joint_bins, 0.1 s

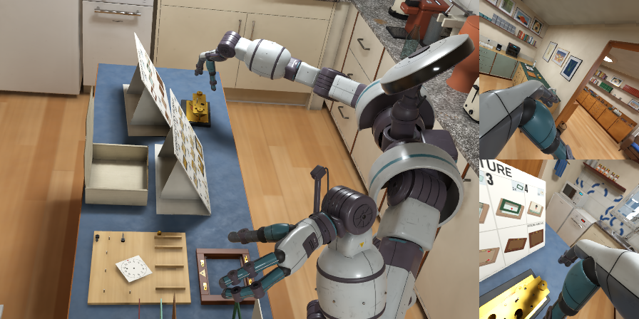R joints 40 65 -15 65 38 -66 43, 649 -884 149, 0 -1 -100, 57 -82 1, 119, tips 22 -13 152, 33 125 155, 9 128 155. L joints 29 52 42 135 25 -104 91, 470 636 609, 90 3 -44, -2 -99 -11, 119, tips 21 14 152, 30 -130 154, 6 -130 154. Torso joints 552. Base. Camera 520 1418 1396, -3 -81 -58, -99 -7 15

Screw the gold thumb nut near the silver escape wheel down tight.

127 129 129 127 134 133 118 246 128 133 129 128 125 129 128 125 128 128 128 128 128 128 128 128 255 128 128 128 128 128 128 128 128 128 128 128 128 128
